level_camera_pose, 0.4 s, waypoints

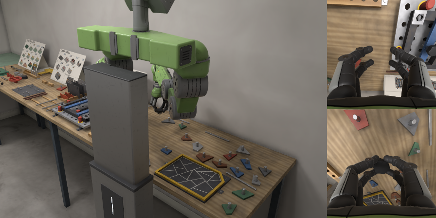R -22 722 1586, 0 100 0, 91 0 41, 8, tips 19 -12 145, 18 13 145, -18 18 146, -18 -17 146. L -350 718 1657, 0 100 0, -75 0 66, 39, tips 18 27 146, 18 -28 146, -18 -27 146, -18 27 146. Base. Camera 873, 0 41 91, 100 0 0
R495680646500600500591500541008t500500500i500500500m500500500r500500500 L413679664500600500425500566039t500500500i500500500m500500500r500500500 B500500500

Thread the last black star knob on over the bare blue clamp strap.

R495680647500600500591500541000t499514493i502478489m502471486r502529486 L413679664500600500425500566038r500499500 B484570500
